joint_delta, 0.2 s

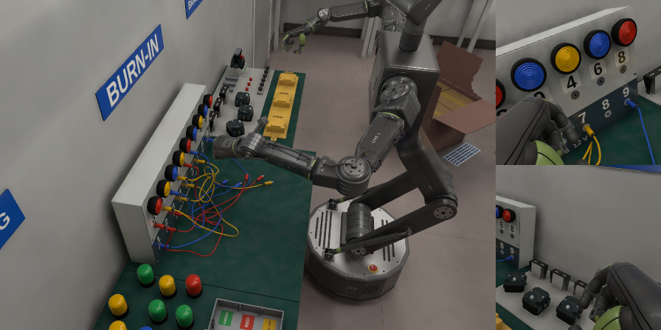R joints 41 96 -49 110 138 -31 -22, 440 -329 238, 13 55 -82, 92 24 31, 10, tips 18 29 106, 18 65 108, 7 43 74, -10 41 66, -21 39 59. L joints 56 66 -57 88 99 -40 1, 566 312 159, 10 -43 -90, -96 21 -21, 10, tips 18 -30 106, 18 -65 108, 6 -44 74, -10 -40 67, -21 -39 59. Torso joints 403. Base. Camera 283 1298 1030, 16 -72 -67, -98 -21 1

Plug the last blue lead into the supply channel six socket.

R500500500500500500500501t500500500i500500500m500500500r500499501l501500499 L500450482428482451430501t500500500i500500500m500500500r500500500l500499500 B500500500
